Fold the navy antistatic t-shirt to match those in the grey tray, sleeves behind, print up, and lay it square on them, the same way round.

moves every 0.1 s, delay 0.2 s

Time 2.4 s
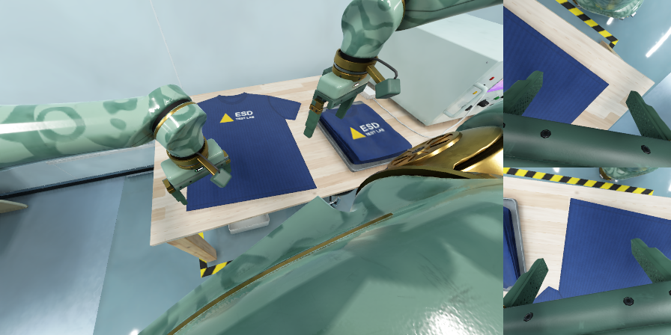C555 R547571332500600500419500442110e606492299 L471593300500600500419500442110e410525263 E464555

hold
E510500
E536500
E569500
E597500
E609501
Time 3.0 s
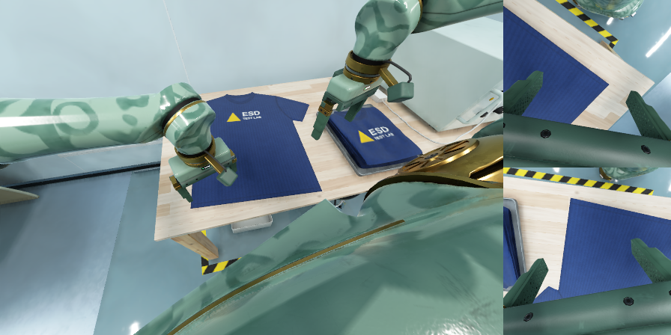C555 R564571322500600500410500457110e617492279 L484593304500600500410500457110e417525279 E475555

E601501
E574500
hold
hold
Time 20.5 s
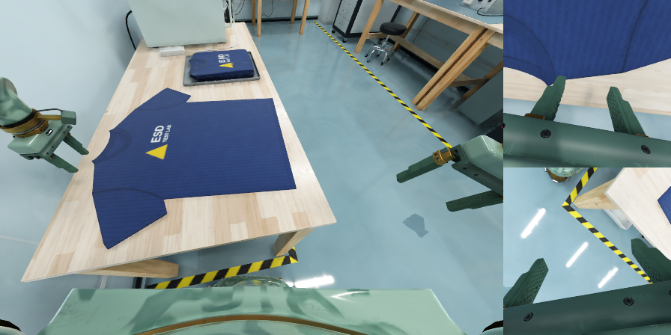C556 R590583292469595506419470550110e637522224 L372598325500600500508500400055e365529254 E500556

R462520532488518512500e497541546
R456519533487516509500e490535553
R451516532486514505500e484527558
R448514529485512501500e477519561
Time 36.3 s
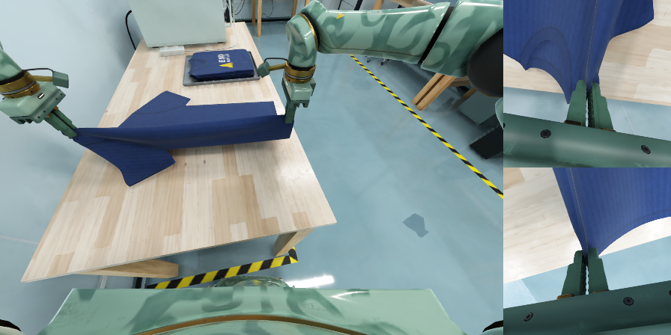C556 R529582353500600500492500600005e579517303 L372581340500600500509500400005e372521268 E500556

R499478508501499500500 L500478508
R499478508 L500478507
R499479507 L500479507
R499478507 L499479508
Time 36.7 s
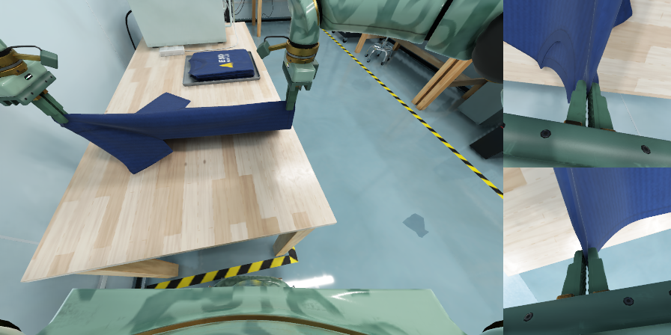C556 R528573357500600500491500600005e575512302 L371572344500600500508500400005e375517272 E500556

R500479508 L499478508
R499478508 L500478508
R499480507 L500480507
R499487504 L499487504
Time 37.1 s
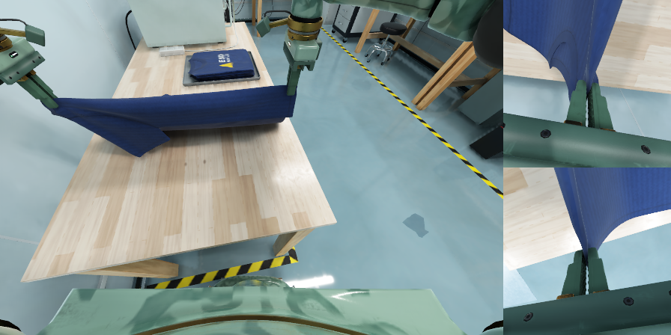C556 R528564361500600500492500600005e570508302 L371563348500600500508500400005e380513276 E500556

hold
L500499500
hold
hold
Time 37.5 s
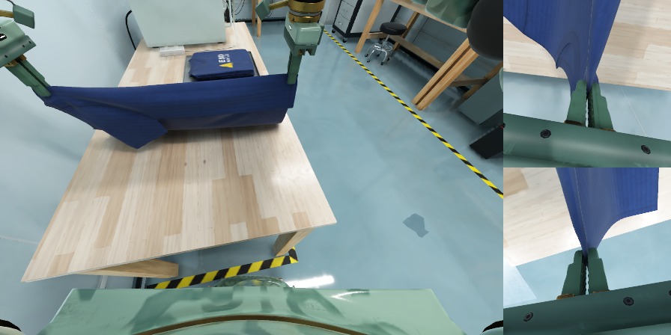C556 R527559362500600500491500600005e568507302 L371559349500600500508500400005e382511278 E500556

hold
hold
hold
hold
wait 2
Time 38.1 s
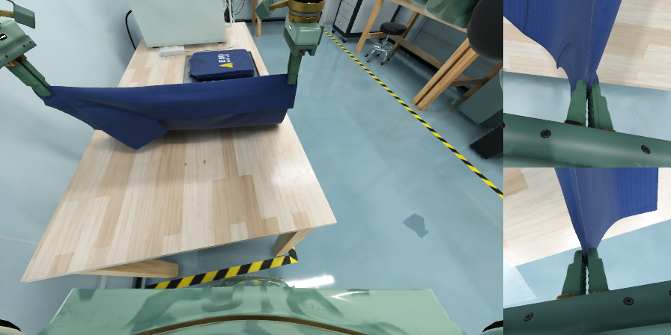C556 R527559362500600500491500600005e568507302 L371559349499600500508500400005e382511278 E500556

hold
hold
hold
hold
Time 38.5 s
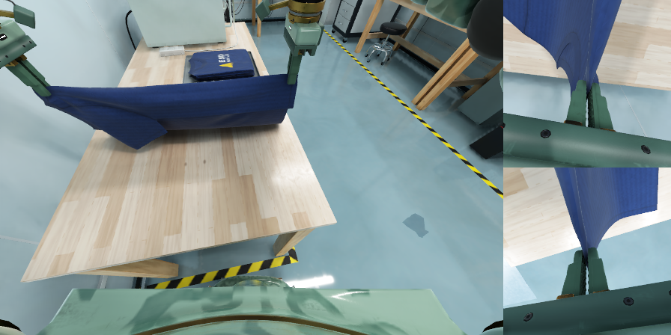C556 R527559362500600500491500600005e568507302 L371559349499600500508500400005e382511278 E500556

R502505492502500501500 L500505492502500500500
R503510485504500501500 L501510484504500500500
R503511481505500500500 L501511480505499500500e477508470
R502511481505501500500 L501511481506499500500e480507472
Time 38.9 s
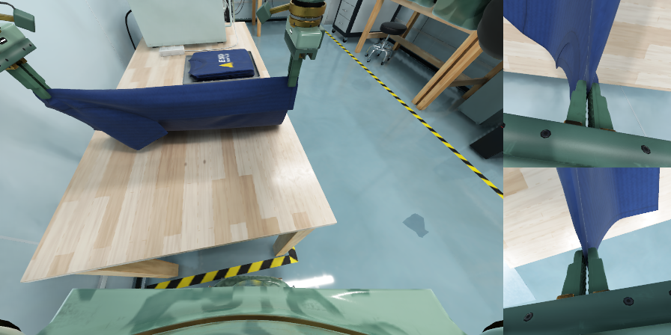C556 R528563358499600504491496600005e574507301 L371562345499600503508504400005e377513273 E500556

R501511483505500501500 L502511483505500500500
R502510485504500501500 L502510485504500500500
R502509485503500500500 L502509485504500500500
R502510484504500500500 L501509484504500500500
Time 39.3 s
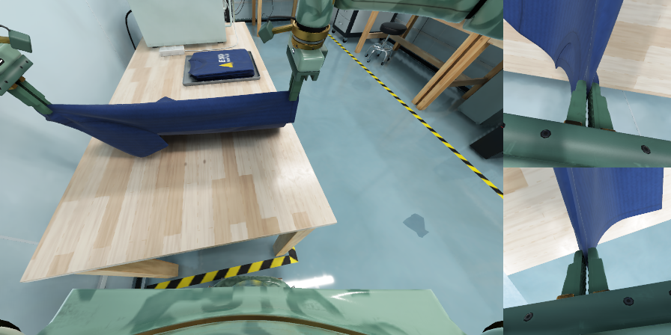C556 R528567352499599511492489599005e584508299 L372566339499599510509510401005e369517261 E500556

R502510484504500500500 L501509484504500500500
R502510484504500501500 L502510484504500500500
R502512483503500501500 L502513483503500500500
R502515482503500500500 L502515481503500500500
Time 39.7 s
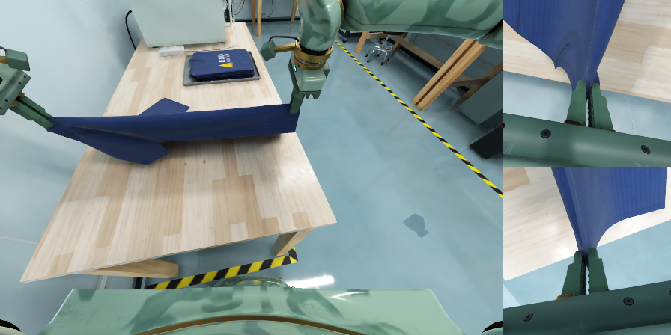C556 R529572345498599517492483598005e591510297 L372571332499599517508517402005e365523251 E500556

R502516481503500500500 L501516480503500501500
R502516481503500500500 L501516480503500500500
R502516481503500500500 L502516481503500500500
R502517481503500500500 L502516481503500500500
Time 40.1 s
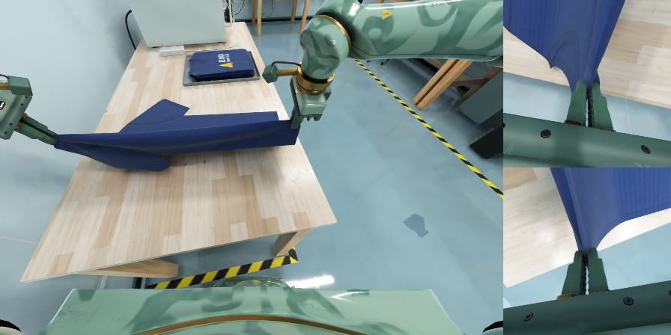C556 R530579337498598521492478597005e596513295 L373578324498598521508521403005e362530241 E500556

R502517481503500500500 L502517481503500500500
R502517481 L501518481
R502518481501500500500 L501518480501500500500
R502519481501501500500 L502518480501500500500
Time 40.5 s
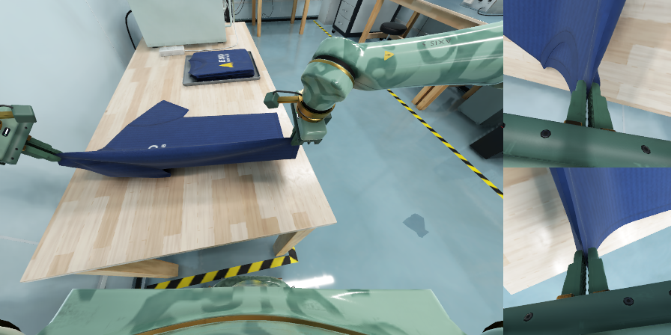C556 R530586329497597525492474596005e599516294 L374586316498597525508526404005e361538231 E500556

R502518481501500500500 L502517481
R502517482501500500500 L502517482501500500500
R502517483 L501516483
R502516484 L501516483
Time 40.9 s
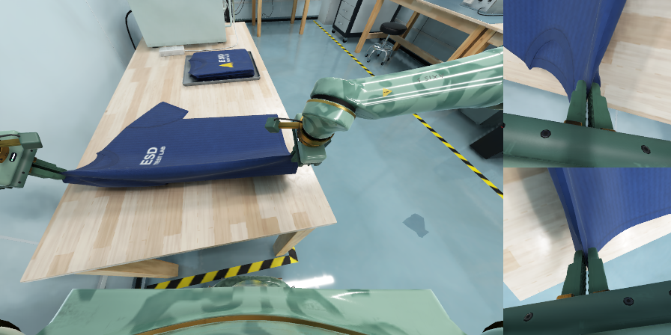C556 R531595321497596527492473596005e601521294 L375594308498596527508527404005e362543222 E500556

R502514484 L501514485e504510484
R502514485 L502514485e504507485
R501515485 L502514485e503501485
R501515485 L501514484e504502485
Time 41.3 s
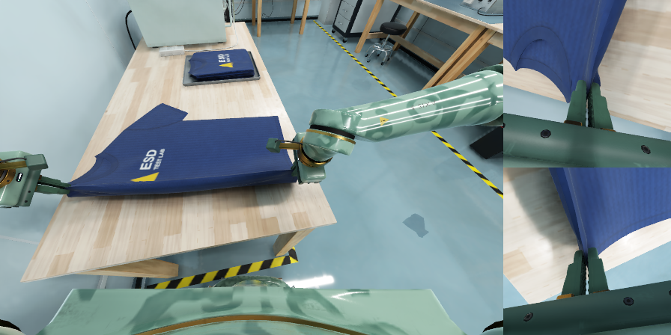C556 R531603313497596527492473596005e601525295 L375602300498596527508527404005e363547215 E500556

R502513487 L501513486
R501511487501500500500 L501511488
R501511488 L501511488
R501510489 L501511488
